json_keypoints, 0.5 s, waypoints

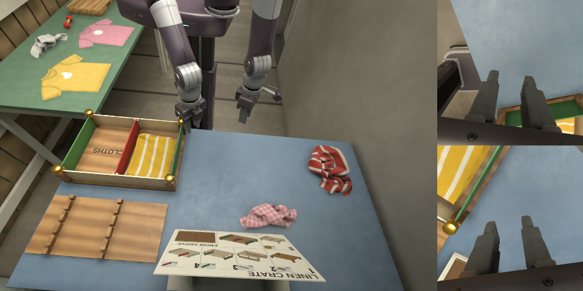R 421 185 1054, 0 0 -100, -84 54 0, 30. L 331 364 1075, 0 1 -100, 98 -21 0, 30. Base. Camera 863 370 1644, -55 -10 -83, -26 96 6
{"right": {"points": [421.8, 185.5, 1173.6, 442.3, 171.6, 1053.5, 400.1, 198.5, 1053.6]}, "left": {"points": [330.4, 363.2, 1195.4, 355.2, 358.5, 1075.4, 306.4, 369.2, 1075.3]}, "base": [0.0, 0.0, 0.000]}

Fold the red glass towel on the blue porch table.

{"right": {"points": [421.5, 189.5, 1172.9, 442.1, 175.3, 1052.9, 399.8, 202.2, 1052.9]}, "left": {"points": [330.1, 367.5, 1194.1, 354.9, 362.3, 1074.1, 306.1, 372.9, 1074.0]}, "base": [-3.9, 91.6, 0.017]}
